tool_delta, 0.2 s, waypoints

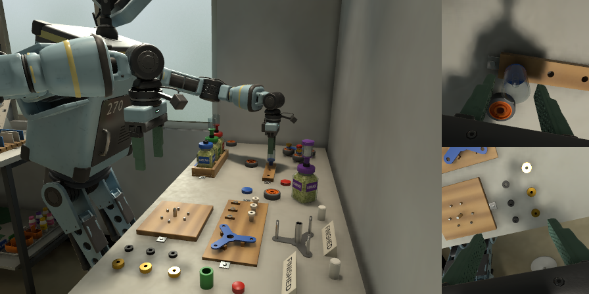R -159 230 692, 0 100 1, -24 1 -97, 80. L 216 406 1336, 0 100 -1, -29 -1 -96, 51. Base. Camera 494, 0 28 96, 100 0 0

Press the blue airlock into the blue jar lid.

R500500500 L500500511500500500500 B500500500
